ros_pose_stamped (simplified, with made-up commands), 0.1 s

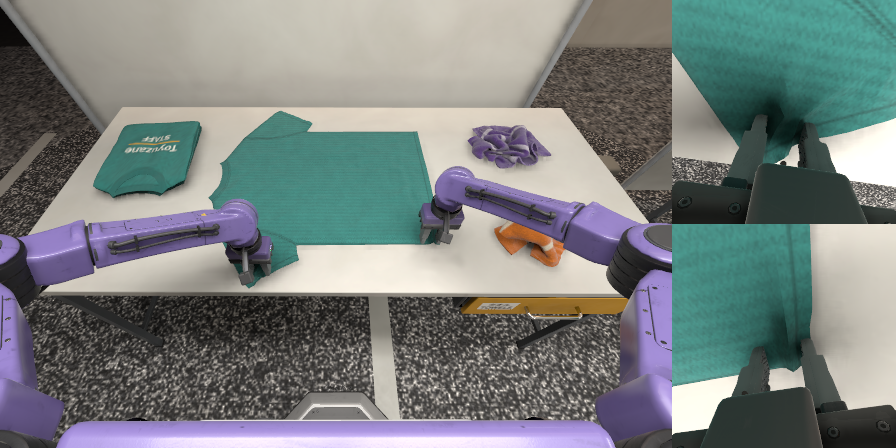R 562 -263 795, 0 0 -100, -1 -100 0, 33. L 466 197 795, 0 0 -100, -1 -100 0, 33. Base. Head 0 54. Camera 122 0 1474, 58 0 -81, 0 -100 0
right_pose: {position: {x: 0.5624, y: -0.2625, z: 0.7948}, orientation: {x: 1.000, y: -0.007, z: 0.002, w: 0.002}}
right_gripper: {position: 0.0331}
left_pose: {position: {x: 0.4657, y: 0.1969, z: 0.7948}, orientation: {x: 1.000, y: -0.007, z: 0.001, w: 0.000}}
left_gripper: {position: 0.0331}
base: {forward: 0.0000, left: 0.0000, turn_left: 0.000}
head: {pan: -0.001, tilt: 0.950}

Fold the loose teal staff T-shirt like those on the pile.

right_pose: {position: {x: 0.5627, y: -0.2585, z: 0.7936}, orientation: {x: 1.000, y: -0.007, z: -0.002, w: 0.001}}
right_gripper: {position: 0.0281}
left_pose: {position: {x: 0.4658, y: 0.1949, z: 0.7927}, orientation: {x: 1.000, y: -0.007, z: 0.000, w: 0.000}}
left_gripper: {position: 0.0281}
head: {pan: -0.003, tilt: 0.950}
